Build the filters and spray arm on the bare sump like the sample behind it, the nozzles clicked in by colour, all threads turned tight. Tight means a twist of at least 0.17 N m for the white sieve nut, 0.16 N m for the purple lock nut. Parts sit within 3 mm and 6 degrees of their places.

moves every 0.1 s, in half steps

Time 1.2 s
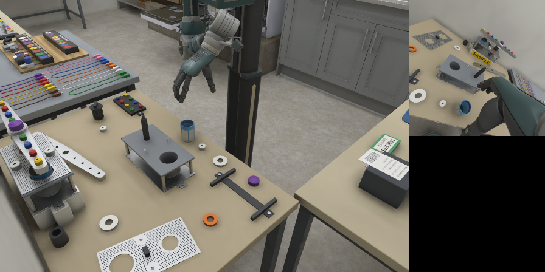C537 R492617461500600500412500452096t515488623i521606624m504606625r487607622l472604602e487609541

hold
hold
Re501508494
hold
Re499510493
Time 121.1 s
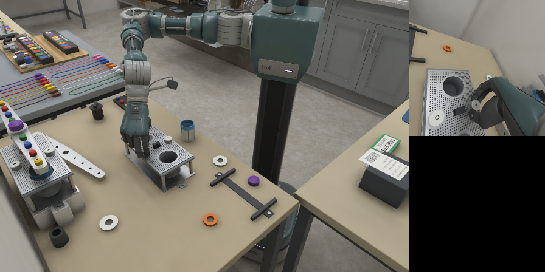C537 R454640421500600500492500400018t515530624i524562625m506564625r491540561l479540555e439581526

R503500500500588500500t502509498i499495499l500501498
R501500502501594502500t502511498m500493498r499501497l500501498
R503500500501600502500t502511497i499494498
R503500500501606502500m499492497l500501498
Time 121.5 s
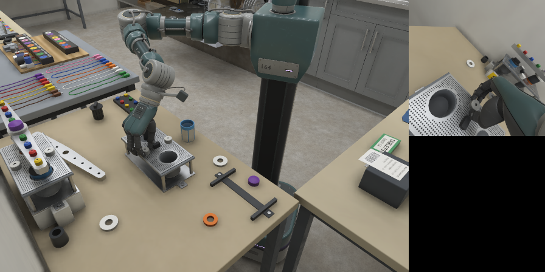C537 R454640421500600500433500425018t515530624i524563625m507564626r490541557l479541552e438581516

R503500500501610502500r500501499e505494394
R503500500501610502500
R501498502502610503500
R503498500503610500500r500501499
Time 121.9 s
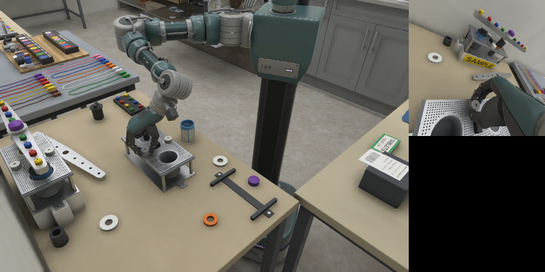C537 R454640421500600499400500494017t516530624i524562625m506563625r490542556l478542551e440581495

R503500500503610500500t501510498i499496499m500495498
R503498500501608502500t500508498
R503498500501608502500t500510497
R501498502501602502500i499495499
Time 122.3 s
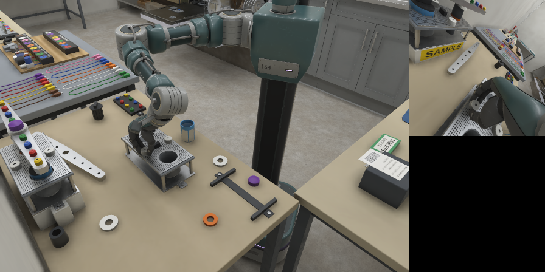C537 R454640421500600500424500565018t515530624i524562625m506563625r490543556l478542551e445580479

R501498502501566502500e534392453
R501498502500526500500t501509498
Rt502509498m500493498
Rt502508498
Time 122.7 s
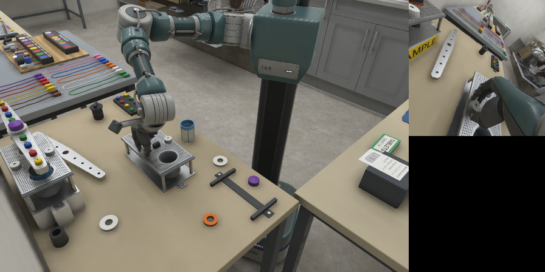C537 R454640421500600500447500585018t515530624i524562626m506563625r490543556l478542551e449567474

Rt501508498i499496499m500495498
R503496500500498500500t501506499i500497499m500496498
R504492502500488500500t500502500i500499500m500499500
R504486502500472500500t499500500i500501500m500501500
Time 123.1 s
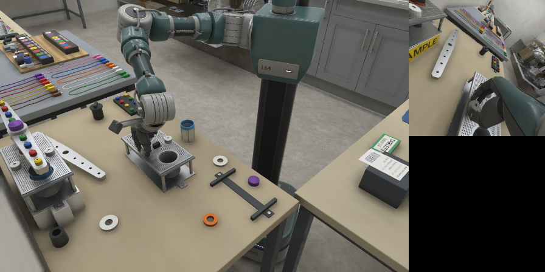C537 R454640421501600501444500583019t516529624i524562626m506563626r490543556l478542551e449567474

R503482500498438501500t500499500i500501500m500502500
R503482500499402498500t500498500i500502500m500502500e485474545
R502488503499384498500t500497500i500503500m500502500e478478566
R504494502500380500500t500496500i500506500m500505500r500499502l500499501e474488580
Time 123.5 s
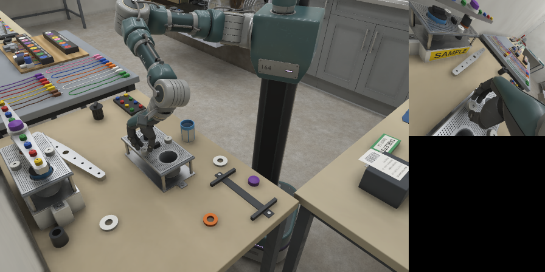C537 R454637421501600500407501536023t515527624i524565626m506565626r490543556l478542551e446562483

R504500502500380500500r500499504l500498504
R504500502499380498500r500497505l501498506e469534612
R504500505499380498500r500499506
R502500503499382498500l500500502
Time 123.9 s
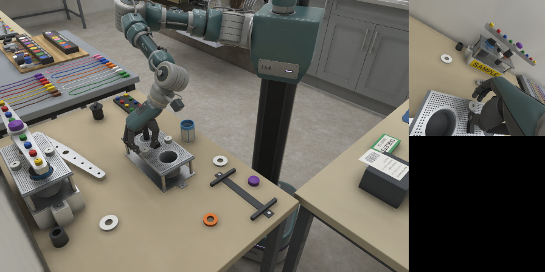C537 R455637421500600501412501453030t515524624i524570626m506570626r490540561l479540556e440567505

R503500500499390498500r500501503l500500502
R503500500499398498500r500500502e500528587
R501498502497408500500r500500502
R500498500496418498500r500500502l500500502
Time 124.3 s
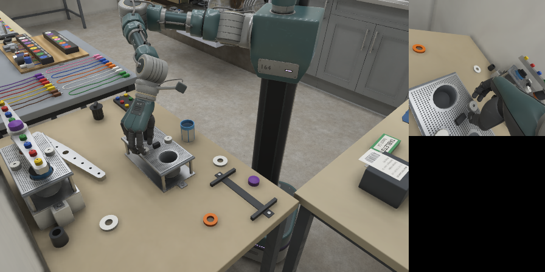C537 R455637421499600501467501406030t515525624i524570626m506570626r490540565l478539558e439573522

R498498501498424497500
R500498500499426498500r500500501
R500498500500426500500e498516494
R500500500500424500500
